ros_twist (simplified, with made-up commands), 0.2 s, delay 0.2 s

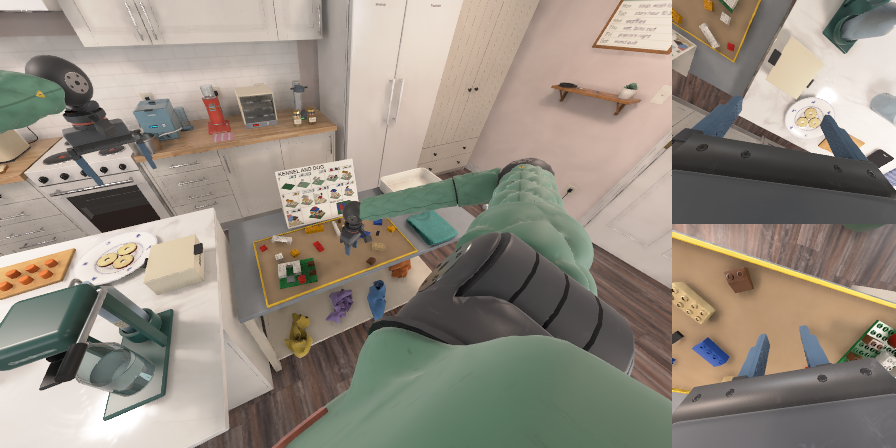R 531 -561 93, 0 0 -100, -13 99 0, 43. L 899 -36 533, 0 0 -100, 0 100 0, 110. Camera 124 -64 848, 52 -51 -69, -70 -71 0

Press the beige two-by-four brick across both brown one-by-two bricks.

right_twist: {linear: {x: -0.064, y: -0.214, z: -0.014}, angular: {x: 0.02, y: 0.01, z: 0.66}}
right_gripper: {position: 0.043}
left_twist: {linear: {x: 0.000, y: 0.001, z: 0.000}, angular: {x: 0.00, y: 0.00, z: 0.00}}
left_gripper: {position: 0.110}
